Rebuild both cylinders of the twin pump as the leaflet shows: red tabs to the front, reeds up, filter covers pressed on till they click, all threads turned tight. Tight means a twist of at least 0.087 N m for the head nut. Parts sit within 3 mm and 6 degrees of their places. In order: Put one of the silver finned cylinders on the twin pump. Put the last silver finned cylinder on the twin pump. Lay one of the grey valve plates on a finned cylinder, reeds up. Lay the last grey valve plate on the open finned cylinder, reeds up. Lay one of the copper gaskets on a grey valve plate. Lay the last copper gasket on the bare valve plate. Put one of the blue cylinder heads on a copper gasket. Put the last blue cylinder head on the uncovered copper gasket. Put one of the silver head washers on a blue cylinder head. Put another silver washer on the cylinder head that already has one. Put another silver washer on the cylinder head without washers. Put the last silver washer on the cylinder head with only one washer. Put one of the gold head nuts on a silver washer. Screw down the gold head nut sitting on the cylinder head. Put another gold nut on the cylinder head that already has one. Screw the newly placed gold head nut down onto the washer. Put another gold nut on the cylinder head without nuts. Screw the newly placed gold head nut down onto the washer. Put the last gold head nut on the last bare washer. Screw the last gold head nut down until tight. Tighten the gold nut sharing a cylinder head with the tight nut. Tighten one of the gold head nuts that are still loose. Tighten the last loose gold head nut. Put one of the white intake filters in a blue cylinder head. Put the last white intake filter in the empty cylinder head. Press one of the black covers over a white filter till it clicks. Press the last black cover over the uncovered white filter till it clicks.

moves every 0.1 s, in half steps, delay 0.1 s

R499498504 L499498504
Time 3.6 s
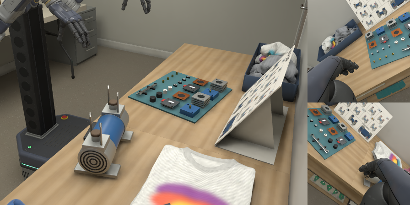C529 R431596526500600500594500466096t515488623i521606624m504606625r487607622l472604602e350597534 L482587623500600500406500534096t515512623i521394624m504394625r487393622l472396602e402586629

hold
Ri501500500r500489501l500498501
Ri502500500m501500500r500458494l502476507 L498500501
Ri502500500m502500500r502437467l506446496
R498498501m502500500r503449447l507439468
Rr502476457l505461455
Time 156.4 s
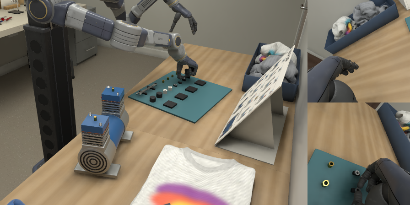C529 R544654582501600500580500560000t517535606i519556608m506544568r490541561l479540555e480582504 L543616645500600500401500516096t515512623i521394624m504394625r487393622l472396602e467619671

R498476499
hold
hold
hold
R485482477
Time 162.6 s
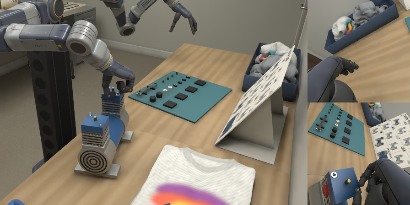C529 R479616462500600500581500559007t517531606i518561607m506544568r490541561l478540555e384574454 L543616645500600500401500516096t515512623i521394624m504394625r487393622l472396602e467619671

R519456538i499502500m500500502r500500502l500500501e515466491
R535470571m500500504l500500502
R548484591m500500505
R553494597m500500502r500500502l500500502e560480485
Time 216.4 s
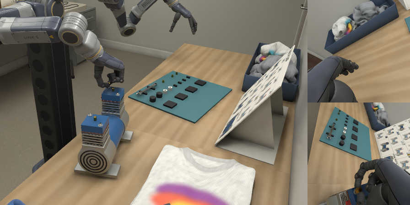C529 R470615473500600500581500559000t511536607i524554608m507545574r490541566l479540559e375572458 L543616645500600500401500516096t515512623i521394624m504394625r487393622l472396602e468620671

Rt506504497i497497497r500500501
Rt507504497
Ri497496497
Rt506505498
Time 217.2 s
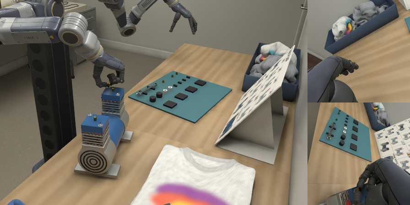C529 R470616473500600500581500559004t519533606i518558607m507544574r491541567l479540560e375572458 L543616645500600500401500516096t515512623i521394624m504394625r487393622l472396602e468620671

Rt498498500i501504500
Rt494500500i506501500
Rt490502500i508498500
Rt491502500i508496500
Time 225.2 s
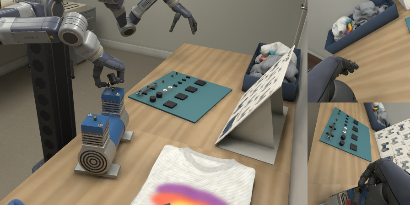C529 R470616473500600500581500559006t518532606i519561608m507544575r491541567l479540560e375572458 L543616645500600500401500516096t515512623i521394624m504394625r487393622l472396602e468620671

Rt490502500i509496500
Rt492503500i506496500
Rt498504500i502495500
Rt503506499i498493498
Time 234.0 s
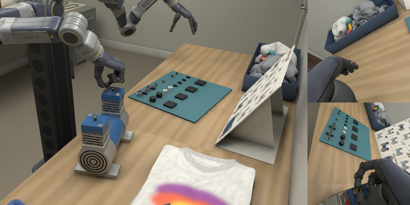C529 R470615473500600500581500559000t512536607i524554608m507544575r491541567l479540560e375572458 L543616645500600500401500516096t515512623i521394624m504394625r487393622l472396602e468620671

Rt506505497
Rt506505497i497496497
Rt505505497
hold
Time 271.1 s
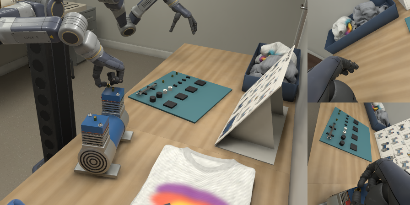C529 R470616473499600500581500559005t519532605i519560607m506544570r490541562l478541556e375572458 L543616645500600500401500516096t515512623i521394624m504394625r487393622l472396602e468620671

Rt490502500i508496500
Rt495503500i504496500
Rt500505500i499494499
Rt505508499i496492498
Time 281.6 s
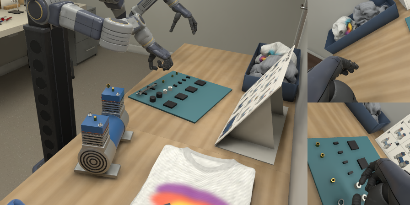C529 R516641569499600500600501496010t518529607i517565608m506543574r490540566l479539559e477579495 L543616645500600500401500516096t515512623i521394624m504394625r487393622l472396602e468620671

R514530535501508498500
R505514514
hold
hold
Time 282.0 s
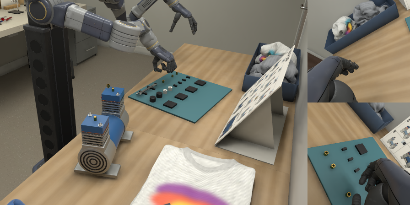C529 R519646575500600499600500491010t518529607i517565608m506543574r490540566l479539559e479582501 L543616645500600500401500516096t515512623i521394624m504394625r487393622l472396602e468620671

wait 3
R496498499
hold
hold
R499516498
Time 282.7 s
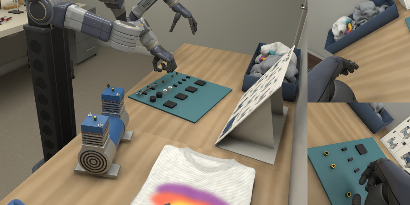C529 R519646575500600500600500491010t518529607i517565608m506543574r490540566l479539559e479582501 L543616645500600500401500516096t515512623i521394624m504394625r487393622l472396602e468620671

R499534498
R497544497e497518505
R496544499e498516508
R498538499
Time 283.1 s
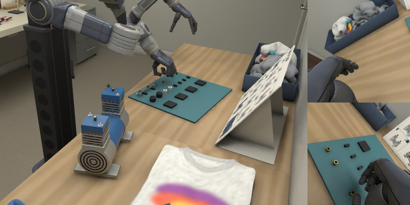C529 R519654575500600500600500491010t518529607i517565608m506543574r490540566l479539559e478586502 L543616645500600500401500516096t515512623i521394624m504394625r487393622l472396602e468620671

R499530498
R499516498
hold
R496502499
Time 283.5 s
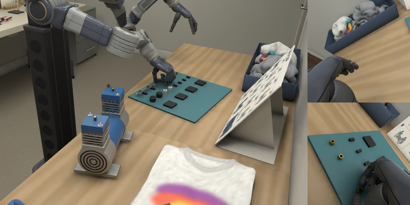C529 R519659575500600500600500492010t518529606i518565607m506543574r490540566l479539559e478588502 L543616645500600500401500516096t515512623i521394624m504394625r487393622l472396602e468620671

hold
Rt500504500i501497501
R496500499t500505500i501496501
Ri500496501
R496498499i500495500
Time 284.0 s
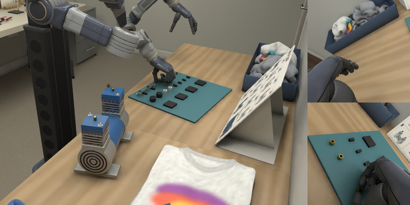C529 R519659575500600500600500491004t518533606i518562608m506543574r490540566l479539559e478588502 L543616645500600500401500516096t515512623i521394624m504394625r487393622l472396602e468620671

Rt500501500i500495500
Rt500501500i501495500
Rt500502500i501495500
Rt500499499i500499499
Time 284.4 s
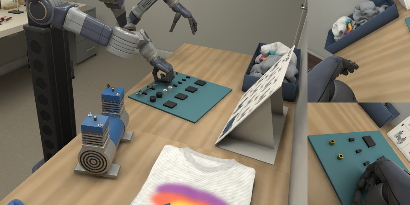C529 R519659575500600500600500491001t518534607i519557608m506543574r490540566l479539559e478588502 L543616645500600500401500516096t515512623i521394624m504394625r487393622l472396602e468620671

Rt500502498i500498498m500500499r500500499l500501499
Rt501504497i501496497m500500497r500500497l501500497
Ri501497498
Rt501505498i501495498m500500497r500500497l501500497
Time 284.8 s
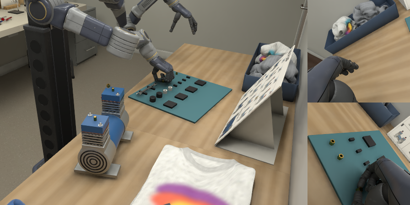C529 R519659575500600500600500492000t518535605i519556607m506543572r490540563l479539557e478588502 L543616645500600500401500516096t515512623i521394624m504394625r487393622l472396602e468620671

Rm500500497r500500497l500500497
R498500499m500500497
Rm500500497r500500497l500500498
Rm500500497r500500497l500501498
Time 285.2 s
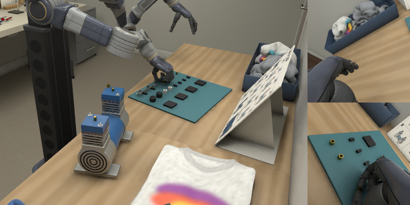C529 R519659575500600500600500491000t518535606i519556607m506543568r491540560l479539554e478588502 L543616645500600500401500516096t515512623i521394624m504394625r487393622l472396602e468620671

hold
R498498499t500505498m500500497r499501498l500501498
R498494499
R498488499
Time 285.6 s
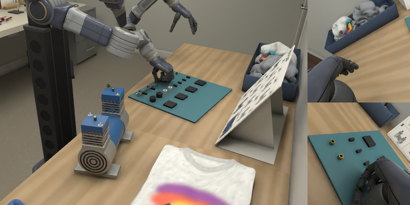C529 R519658575500600500600500492000t518535606i519556607m507543565r490541557l479540552e478588502 L543616645500600500401500516096t515512623i521394624m504394625r487393622l472396602e468620671

R499482498m500501498r500501499l500501499
R499478498
R498474499
R498472499r500501499l500501500
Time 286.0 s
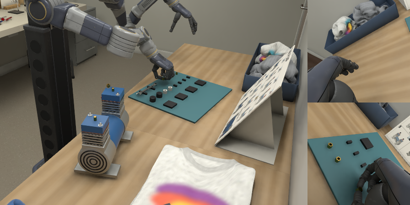C529 R519653575500600500600500491000t518535606i519556608m507544563r490542557l478541551e478586501 L543616645500600500401500516096t515512623i521394624m504394625r487393622l472396602e468620671

R498482499
hold
hold
hold
R489482478501496498500e495484474
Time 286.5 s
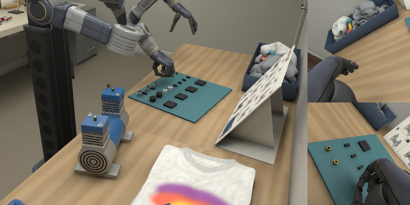C529 R519652575500600500600500491000t518535606i519556608m507544563r490542556l478542551e478585501 L543616645500600500401500516096t515512623i521394624m504394625r487393622l472396602e468620671

R481464454501492498500e485474446
R473456429500488500500e470468418
R467454413499484502500e454464401
R465452408499484502500e440462397
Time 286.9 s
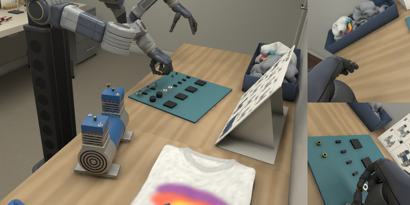C529 R513642558500600500600500502000t518535606i519556608m507544563r490542556l478542551e472579484 L543616645500600500401500516096t515512623i521394624m504394625r487393622l472396602e468620671

R465452408500484500500e428454398
R465452408500482500500e416450405
R465454408499482502500e403454412
R467452408499484502500e394450424 Le500498500
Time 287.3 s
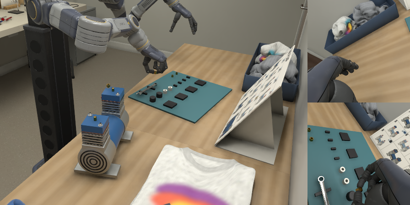C529 R507633541500600500599500513000t518535606i519556608m507544563r490542556l478542551e453569463 L543616645500600500401500516096t515512623i521394624m504394625r487393622l472396602e468620671

R467452408500484500500e387442437
R467452408502484501500
R465452408502482501500
R465452408500482500500
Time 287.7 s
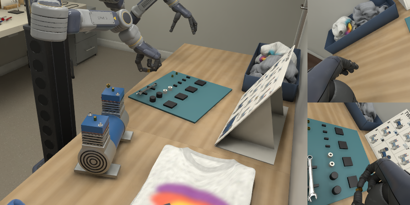C529 R499622521500600501597499526000t518535606i519556608m507544563r490542556l478542551e426557452 L543616645500600500401500516096t515512623i521394624m504394625r487393622l472396602e467619671

R467454408500484500500
R467456406499484502500
R465458406499482502500
R463464405500480500500
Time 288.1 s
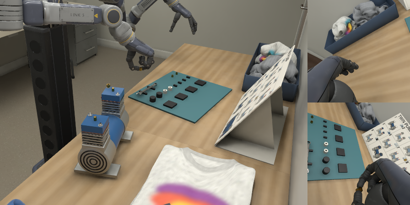C529 R492612500500600500593500537000t518535606i519556608m507544563r490542556l478542551e401555451 L543616645500600500401500516096t515512623i521394624m504394625r487393622l472396602e467619671

R464474403500480500500e430540508
R462486401499482502500e444538510
R463496399499482502500t501504499m500501500r500501500e458538510
R464506401499482502500e469534508
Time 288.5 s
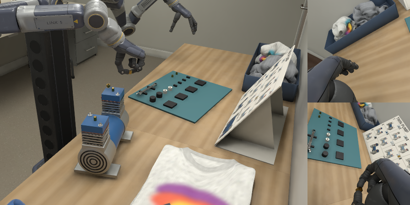C529 R484609478500600501587499550000t518535606i519556608m507545563r490542556l478542551e387564453 L543616645500600500401500516096t515512623i521394624m504394625r487393622l472396602e468620671

R465514406499482502500e482532506
R472522428499486502500e489526503
R481522454498492499500
R492512477498496499500
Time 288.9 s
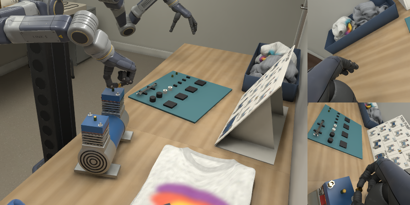C529 R479613462500600501581499558001t518535606i519556608m506545563r490543556l478542551e383570454 L543616645500600500401500515096t515512623i521394624m504394625r487393622l472396602e468620671

R497502495
hold
R498500501
hold
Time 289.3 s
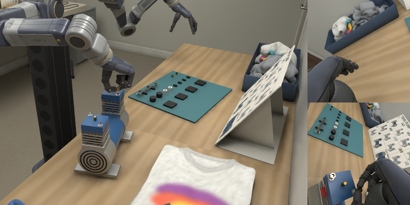C529 R478613461500600501581499559001t518535606i519556608m506545563r490543556l478542551e383570454 L543616645500600500401500516096t515512623i521394624m504394625r487393622l472396602e468620671

R498504499
R499510502
R499512502
R499510502
hold
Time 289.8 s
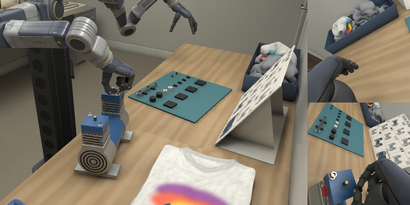C529 R479616461500600501581499558001t518535606i519556608m506545563r490543556l478542551e383572454 L543616645500600500401500516096t515512623i521394624m504394625r487393622l472396602e468620671

hold
R498500499
R498498499
hold
R498498499
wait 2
Rt500502499i500499499m500500501r500500501l500500501
Rt500498500i500504500m500500502r500499502
Ri501505500m500500503r500499502l500499502
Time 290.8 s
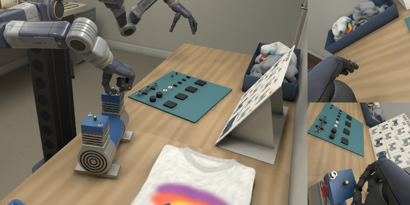C529 R478615461500600501581499558003t518534606i519558607m506545564r490542557l478542552e383572454 L543616645500600500401500516096t515512623i521394624m504394625r487393622l472396602e468620671

Rt496498500i504503500r500499502l501499502
Rt493500500i507500500m500500502r500500502
Rt491501500i508497500m500500502r500500502l501500502
Rt494502500i505496500
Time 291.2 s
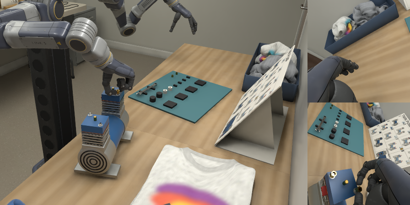C529 R479615461500600501581499558004t512534606i526559608m506545567r490542560l478541554e384572454 L543616645500600500401500516096t515512623i521394624m504394625r487393622l472396602e468620671

Rt499504499i501495499m500500502r500500501
Rt503506499i497493498r500500501
Rt505508498i495492497l500500501
Rt505505499i496495498
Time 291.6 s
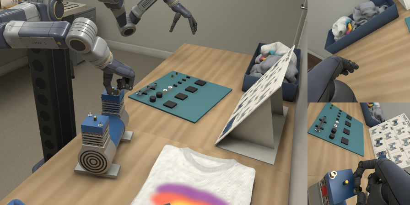C529 R479615461500600501581499558000t511537606i526554607m506545568r490542561l479541555e384572454 L543616645500600500401500516096t515512623i521394624m504394625r487393622l472396602e468620671

Rr500500501
Rt505505498
Rt505505497i496495497m500500501
Rt505505497
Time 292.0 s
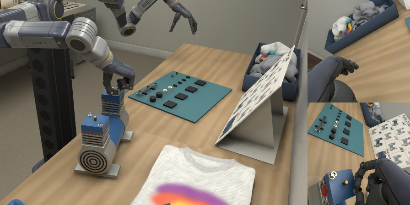C529 R479615461500600501581499558000t513536607i524555608m506545569r490542562l478541556e384572454 L543616645500600500401500516096t515512623i521394624m504394625r487393622l472396602e468620671

Rt506505497
Ri498495497
Rt504506497i498495497
Rt504506497
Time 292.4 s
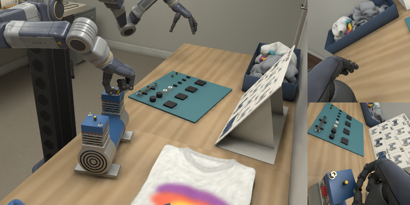C529 R479615461500600501581499558000t518535607i520556608m506545569r490542562l478541556e384572454 L543616645500600500401500516096t515512623i521394624m504394625r487393622l472396602e468620671

Rt502499499i499501499
Rt501498499i499504499
Rt501497499i500505499
Rt497498500i502503500
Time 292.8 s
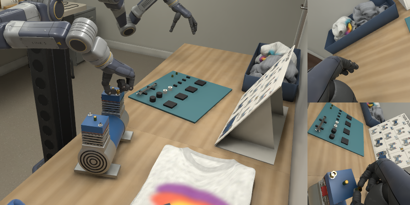C529 R478615461500600501581499558004t520533606i518559607m506545569r490542562l478541556e384572454 L543616645500600500401500516096t515512623i521394624m504394625r487393622l472396602e468620671

Rt493500500i506501500
Rt490501500i508498500
Rt491502500i507497500
Rt496503500i503495500
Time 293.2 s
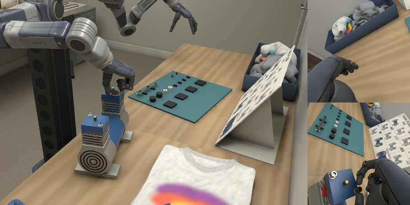C529 R479615461500600501581499558004t510534606i526559607m506545569r490542562l478541556e384572454 L543616645500600500401500516096t515512623i521394624m504394625r487393622l472396602e468620671

Rt502506499i499493499
Rt505508499i496492498
Rt506506499i496494498
hold
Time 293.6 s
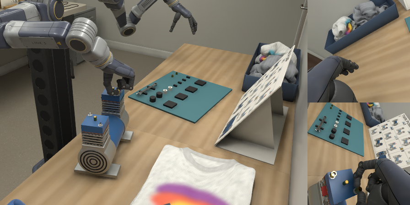C529 R479615461500600501581499558000t511538606i526554608m506545569r490542562l478541556e384572454 L543616645500600500401500516096t515512623i521394624m504394625r487393622l472396602e468620671

Rt505504498
Rt505504498i496495497
Rt506504497i496496497
Rt506505497i496496497
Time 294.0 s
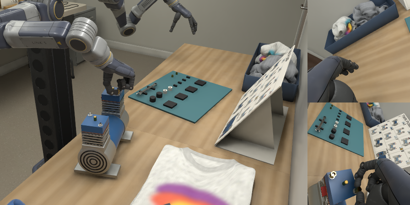C529 R479615461500600501581499559000t514536607i523555608m506545569r490542562l478541556e384572454 L543616645500600500401500516096t515512623i521394624m504394625r487393622l472396602e468620671

Rt506505497i497495497
Rt505506497
hold
Rt502500499i499500499
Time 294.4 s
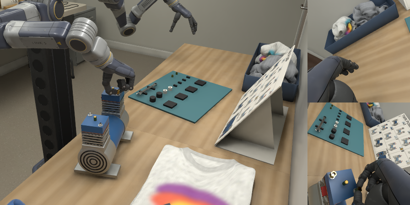C529 R479615461500600501581499558000t518535607i520556608m506545569r490542562l478541556e384572454 L543616645500600500401500516096t515512623i521394624m504394625r487393622l472396602e468620671

Rt502498499i499503499
Rt502497499i499505499
Rt499498500i500504500
Rt495499500i504502500
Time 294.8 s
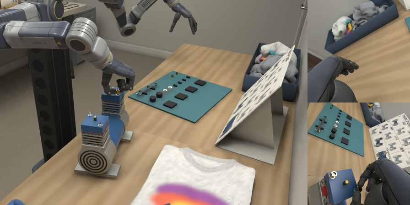C529 R478615461500600501581499558005t520533606i519560607m506545569r490542562l478541556e383572454 L543616645500600500401500516096t515512623i521394624m504394625r487393622l472396602e468620671

Rt491501500i508498500
Rt491502500i509496500
Rt494503500i505496500
Rt499505500i500495499
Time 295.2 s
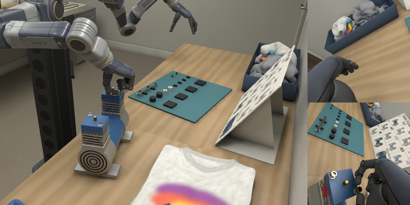C529 R479615461500600501581499558002t509534606i528557608m506545569r490542562l478541556e384572454 L543616645500600500401500516096t515512623i521394624m504394625r487393622l472396602e468620671

Rt504507499i496493498
Rt505507498i495492497
Rt505505499i496495499
Ri497495498
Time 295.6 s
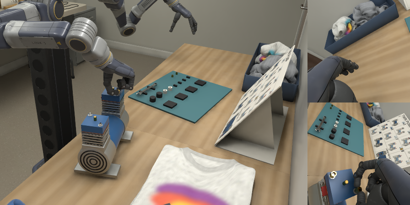C529 R479615461500600501581499558000t511537607i525554608m506545569r490542562l478541556e384572454 L543616645500600500401500516096t515512623i521394624m504394625r487393622l472396602e468620671

Rt505505497i497495497
Rt505505497
Ri497495497
Rt506505497i497495497
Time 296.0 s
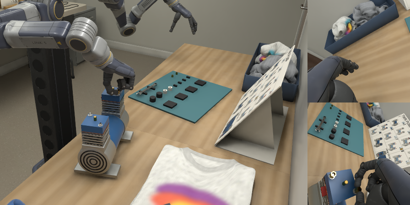C529 R479615461500600501581499558000t513536607i524555608m506545569r490542562l478541556e384572454 L543616645500600500401500516096t515512623i521394624m504394625r487393622l472396602e468620671

Ri497495497
Ri497495497
hold
Rt500499499i500502499
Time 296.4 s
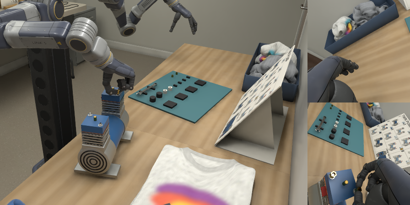C529 R479615461500600501581499558000t516535607i520556608m506545569r490542562l478541556e384572454 L543616645500600500401500516096t515512623i521394624m504394625r487393622l472396602e468620671

Rt499498499i501504499
Rt499498499i502504499
R498498501500500500500t497499500i503502500
Rt495500500i505500500
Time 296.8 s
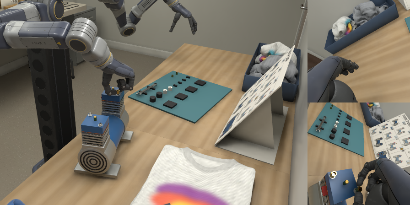C529 R478615461500600501581500558004t515533606i523560607m506545569r490542562l478541556e383572454 L543616645500600500401500516096t515512623i521394624m504394625r487393622l472396602e468620671

Rt494501500i506498500
Rt495502500i503497500
Rt498503500i500496500
Rt503506499i497494499
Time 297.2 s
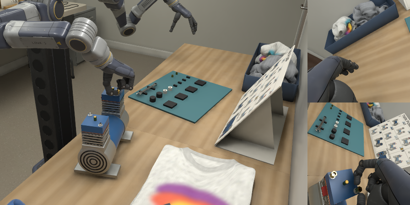C529 R478615461500600501581500558001t509535606i527557607m506545569r490542562l478541556e384572454 L543616645500600500401500516096t515512623i521394624m504394625r487393622l472396602e468620671

Rt505507498i495492498
Rt506505499
hold
Ri498495497
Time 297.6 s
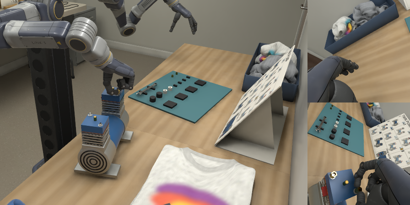C529 R478615461500600501581499558000t512537607i525555609m506545569r490542562l478541556e384572454 L543616645500600500401500516096t515512623i521394624m504394625r487393622l472396602e468620671

hold
hold
hold
Ri497495497
hold
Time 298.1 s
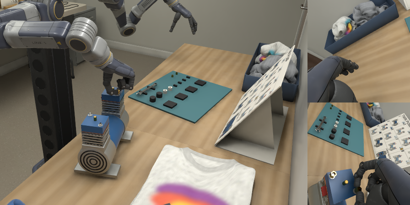C529 R478615461500600501581499558000t513537607i525554608m506545569r490542562l478541556e384572454 L543616645500600500401500516096t515512623i521394624m504394625r487393622l472396602e468620671

hold
Rt502506497
Rt500502498i500498498
Rt497499499i502502499
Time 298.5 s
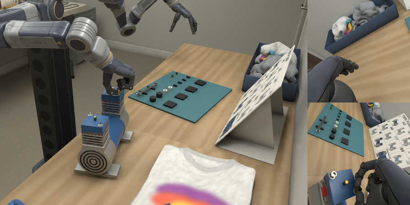C529 R478615461500600501581500558000t513537607i524555609m506545569r490542562l478541556e384572454 L543616645500600500401500516096t515512623i521394624m504394625r487393622l472396602e468620671

Rt497498499i503503499
Rt500497500i501504500
Rt504497500i497504500
Rt507498500i494503500
